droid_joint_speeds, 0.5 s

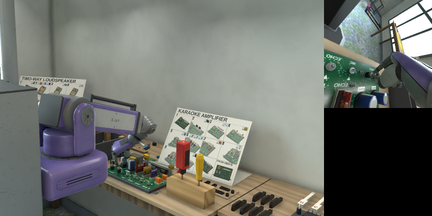R joints -13 74 21 39 -92 -150, 450 214 57, 17 33 -93, -87 49 1, 0, tips 20 40 122, 22 57 121, 6 29 74, -8 26 70, -18 29 63. Torso joints 690. Base. Camera -558 -982 646, 72 67 -21, 69 -73 3

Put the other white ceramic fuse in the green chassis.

[0.00, -0.01, 0.003, 0.00, 0.01, -0.01, 1.00, 0.002, -0.014, 0.003, 0.000, 0.010, 0.003, 0.000, 0.000, 0.000, 0.000, 0.000, 0.000, 0.000, 0.000, 0.000, 0.000, 0.000, 0.000, 0.000]
